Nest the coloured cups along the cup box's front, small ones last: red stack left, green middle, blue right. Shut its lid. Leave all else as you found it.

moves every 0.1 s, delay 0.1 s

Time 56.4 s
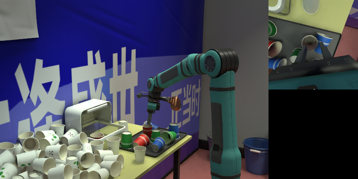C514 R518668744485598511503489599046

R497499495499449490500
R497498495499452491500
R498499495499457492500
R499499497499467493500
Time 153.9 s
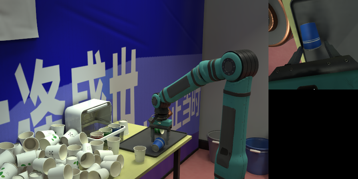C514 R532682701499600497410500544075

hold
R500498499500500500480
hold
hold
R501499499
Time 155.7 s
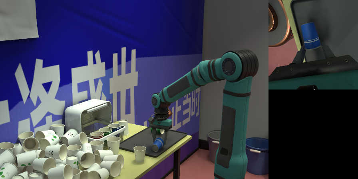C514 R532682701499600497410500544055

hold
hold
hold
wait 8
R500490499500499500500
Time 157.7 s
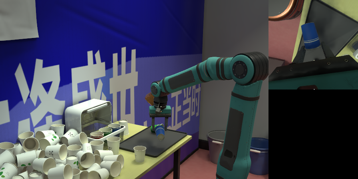C514 R530664703498599514401500489055

R457476520522463507500
R448476521521464510500
R444477522519465513500
R442478522519468516500
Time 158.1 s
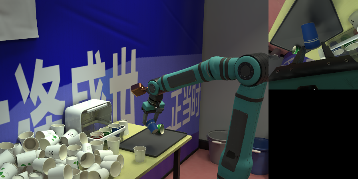C514 R515656709479592534415501447055

R443479522519471518500
R449482520518477519500
R456484517515482519500
R463487515513488518500
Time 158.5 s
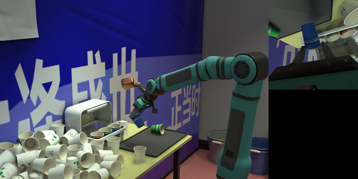C514 R496649716449576540438501421055

R467489513511491517500
R471491512509493515500
R474491511508495514500
R476492511508496513500
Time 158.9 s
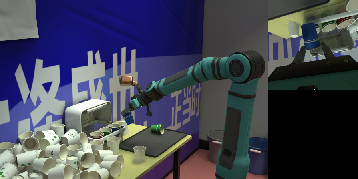C514 R484645721432559542448500415055

R476493511507497513500
R476493511507497513500
R476494510507498513500
R477495510508499513500
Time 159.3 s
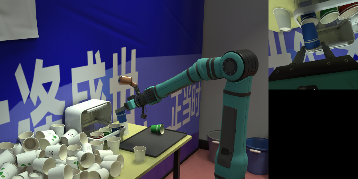C514 R475644725422545544451500413055

R480497509508500514500
R485501507509500516500
R491504505509500515500
R496509503507500511500
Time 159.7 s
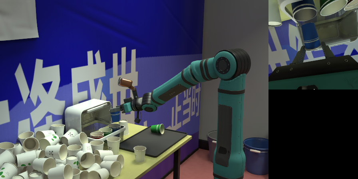C514 R469644728415526546452500412055

R499509501504501506500
R500506500502500503500
hold
R501499499
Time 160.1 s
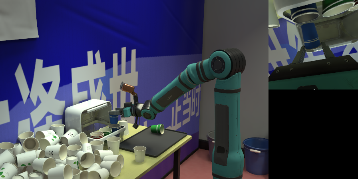C514 R468647729414517548451500413055

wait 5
R500498498
hold
hold
R501499499
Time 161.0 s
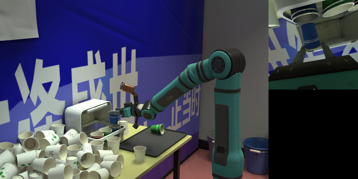C514 R468647729414517548452500412055

hold
R501500499
R501505499
R502513498
R502524498
R502532499
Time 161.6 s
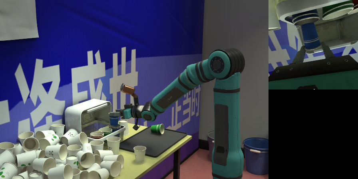C514 R468650728414517548452500412055

R501533499
R501529499
R500520499
R500513499
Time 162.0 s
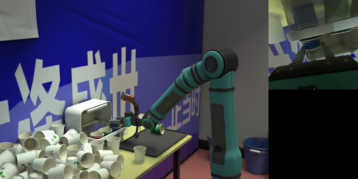C514 R468661728414517548452500412055

R500506499
R501502499
hold
hold
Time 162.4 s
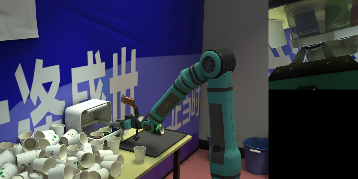C514 R468663728414517548452500412055

hold
R500498499500500500510
hold
hold
R501499499
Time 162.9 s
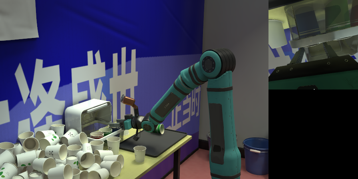C514 R468663728414517548452500412065

R501498499
R501491499
R503482500499501500500
R515473502498500497500
R531468506496500493500
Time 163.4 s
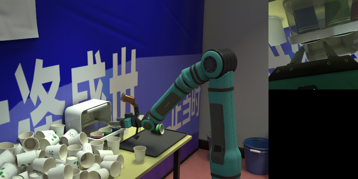C514 R469660728414518548451500413065

R545472509494499489500
R552480511493500486500
R554491511492499485500
R554496511492500484500
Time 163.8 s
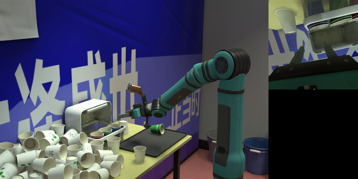C514 R484652732417532545452500412065

R553499511491499483500
R554500512491499482500
R557503514490499481500
R561505517489499479500
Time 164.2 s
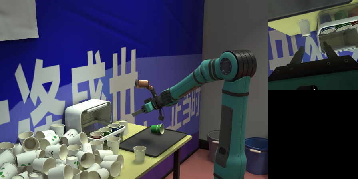C514 R502652736425552540454500411065

R565509520488499477500
R567513525487499474500
R564517528487499474500
R556521529487499475500
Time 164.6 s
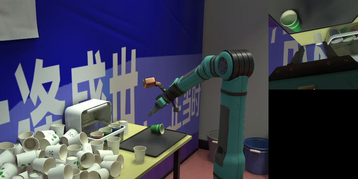C514 R525655744442576530455500411065

R542522525490499480500
R525521516493499487500
R511516507497500493500
R503509500
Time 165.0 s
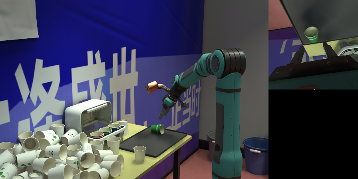C514 R538663752460589520455499410065

R500503499500500499500
hold
hold
hold
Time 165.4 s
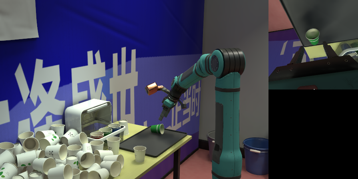C514 R539664752461590519455500411065

hold
R500506498500500500510
R500515497
R500528497
R500535497500501500500
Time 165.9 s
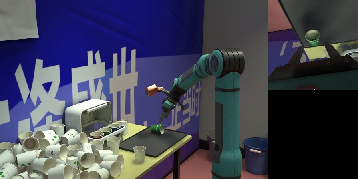C514 R538668752461590519455500411075

R500535498
R500530498
R501520498
R501513498
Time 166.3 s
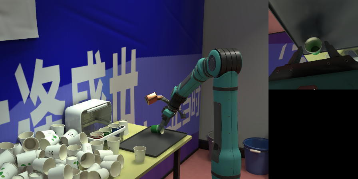C514 R538680752461590519454500411075

hold
R500501499
hold
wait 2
R500499499501500500480
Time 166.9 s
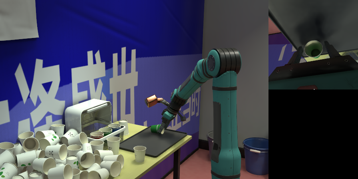C514 R538682751461590519454500411075

hold
hold
hold
hold
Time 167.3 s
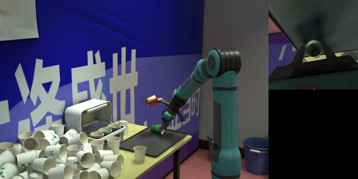C514 R538682752461590520454500411058

hold
R501498499500500500497
hold
R501498499500500500496
R500499499500500500490
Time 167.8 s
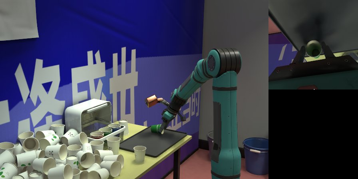C514 R538682751461590520454500411055

hold
R500499499500500500503
hold
hold
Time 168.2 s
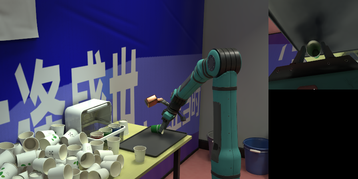C514 R538682751461590520455500411054

hold
R501490499500500499500
R501481499498501497500
R502471498494506491500
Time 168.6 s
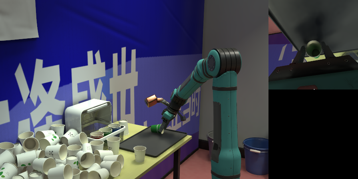C514 R538681751462590520454500411055

R505468497490512484500
R507471497486521479500
R507475496484527478500
R506479496482533480500
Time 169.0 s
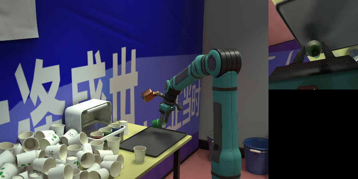C514 R540671751482598512440499420055

R505480495481536482500
R501481492480537485500
R495481489479538488500
R485482483478538491500
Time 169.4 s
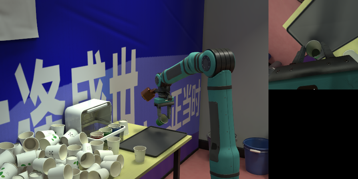C514 R541665749504600491412499452055

R475482478477539493500
R465482472476538496500
R457481469476538499500
R451481466477538503500
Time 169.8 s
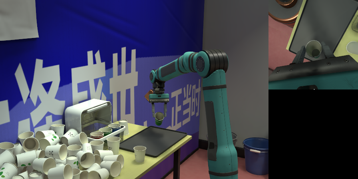C514 R532659742501593463400500498055

R448482464478538505500
R445482463480538508500
R442482463481538510500
R439482464483538512500
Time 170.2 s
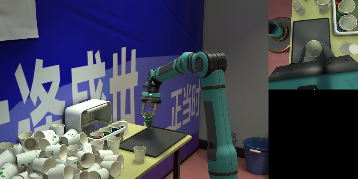C514 R514653729475580446409500542055

R436483466485538513500
R434484469488537513500
R431486472491537512500
R428489476494535511500
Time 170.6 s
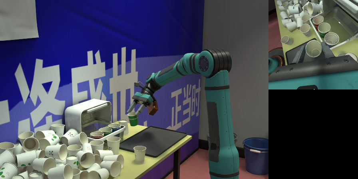C514 R492648718442565452436500577055

R427492480496533509500
R432497485498528506500
R440500489499524504500
R456503493500517502500
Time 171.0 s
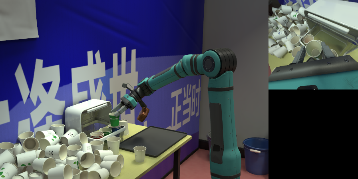C514 R467646711422557474469501595055

R472505496501511501500
R487504499
hold
hold
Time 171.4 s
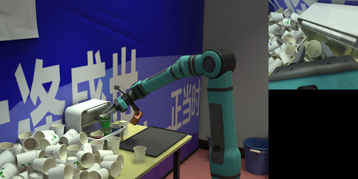C514 R457647710419556484481500598055

hold
hold
R501506499
R501514500
R500525500
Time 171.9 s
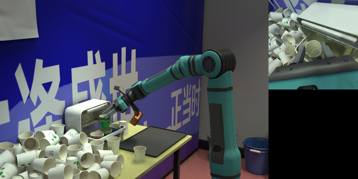C514 R457649710419556484481500598055

R500531500
R500532499
R501527499
R501519499
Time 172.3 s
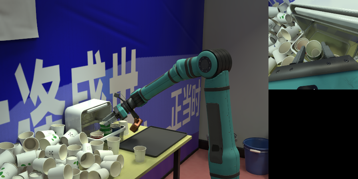C514 R457659711419556484481500598055

R501512499
hold
hold
R500499499
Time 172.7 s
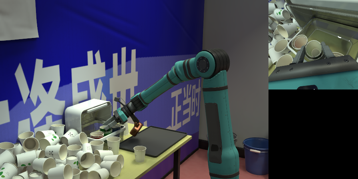C514 R457664711419556484481500598055

hold
hold
R501499499500501501510
hold
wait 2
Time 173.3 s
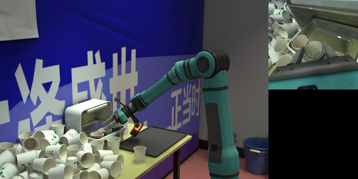C514 R457664711418555485482500598065

R500494498
R500486498
R505473495501494498500
R512461490501485496500
R520456484503475492500
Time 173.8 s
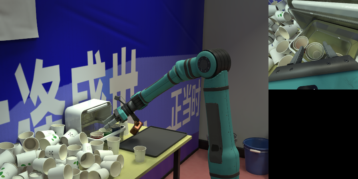C514 R457660710419556484480500598065

R525461480505468488500
R527470480508464485500
R526477484511462483500
R522482488514461483500
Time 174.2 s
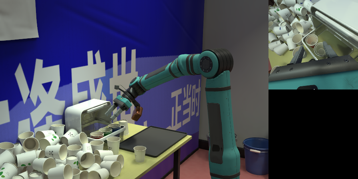C514 R465647705435567463449499586065

R519484491517462484500
R515485494519462485500
R512485497521463487500
R508486501522463490500
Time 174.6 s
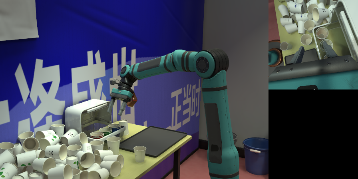C514 R472641702470584456416499554065

R505488504523463492500
R501488507524464495500
R497488509524464498500
R493488511525464501500
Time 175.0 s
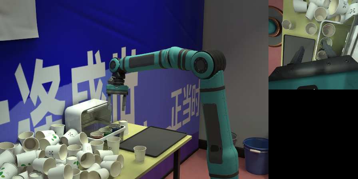C514 R474637703496596474401499512065

R490489512525464503500
R487489513525465506500
R484489514524465509500
R481490515522465512500
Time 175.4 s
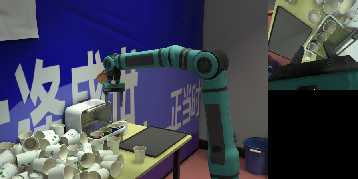C514 R471634707499600503405500468065

R478490515521465515500
R476490515520466517500
R474491514519467520500
R474491513517469522500
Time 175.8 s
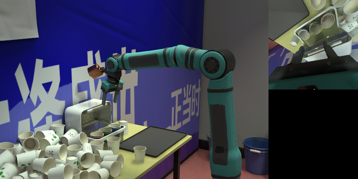C514 R463630713478595524427500431065

R475493512514470523500
R479495510512475523500
R484500507510481523500
R490505505508489519500
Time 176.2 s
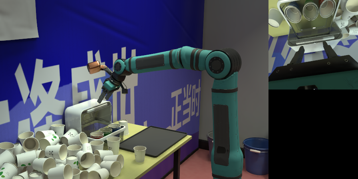C514 R454628717446580526458500409065

R496511503505495513500
R499511501
hold
hold
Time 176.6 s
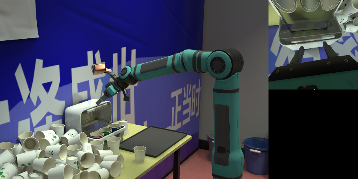C514 R451631718430567525467500406065

hold
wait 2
R498503501
R496507502
R495509502
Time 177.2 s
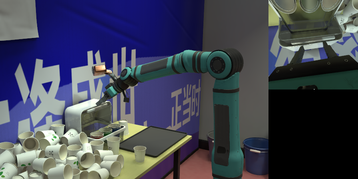C514 R451632718430567525467500406065

R498508501
R501505498
R505502497
R509503494
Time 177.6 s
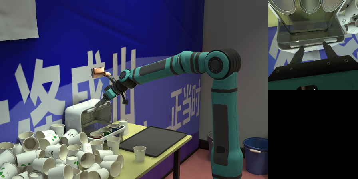C514 R450635719430567525467500406065

R512504491
R518506488
R521509485
R525513483500500503500
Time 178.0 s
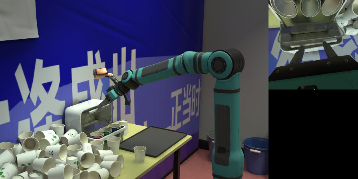C514 R454636717430566525467501406065

R526516482501500505500
R526520482502499509500
R524522484503499512500
R521523486504500513500
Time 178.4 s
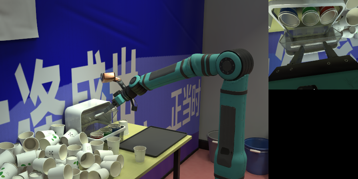C514 R462641711426562526467501406065

R519524488504500513500
R516524489504500512500
R514524491503500512500
R512522493503500511500
